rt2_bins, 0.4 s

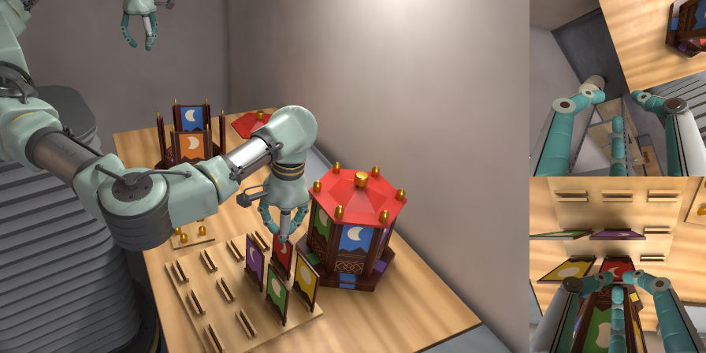R 440 -539 130, 0 0 -100, 56 83 0, 17, tips 0 -16 146, 14 8 147, -15 8 147. L 450 220 283, 0 0 -100, 0 -100 0, 43, tips 0 30 147, 25 -15 147, -25 -15 147. Base. Camera 60 -1008 713, 46 66 -60, 83 -55 4

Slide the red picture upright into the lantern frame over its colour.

0 128 128 118 128 128 128 254 128 134 128 123 125 128 132 126 128 128 128 128 128 128 128 177 128 128 128 128 128 128 128 128 128 128 128 128
